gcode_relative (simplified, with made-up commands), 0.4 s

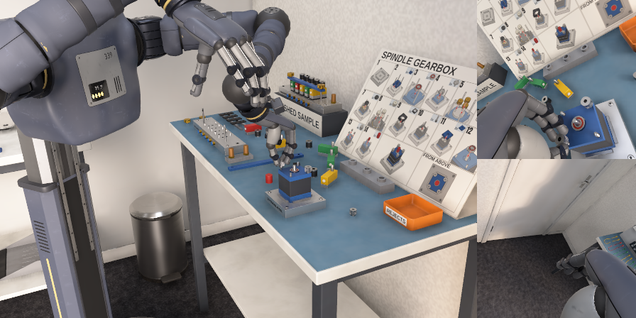R 560 -183 384, 0 0 -100, 100 0 0, 96, tips 15 -12 123, 21 106 124, 4 106 125, -13 107 122, -28 104 102. L 467 189 115, 0 0 -100, -37 -93 0, 8, tips 14 -36 124, 24 -59 125, 6 -59 125, -10 -43 56, -22 -42 51. Base. Camera 939 -806 575, -47 80 -38, 87 49 -5

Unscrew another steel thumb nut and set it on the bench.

T2 G91 G1 X27.5 Y-6.6 Z18.7 A-0.1 B0.4 C-14.1 S0.0
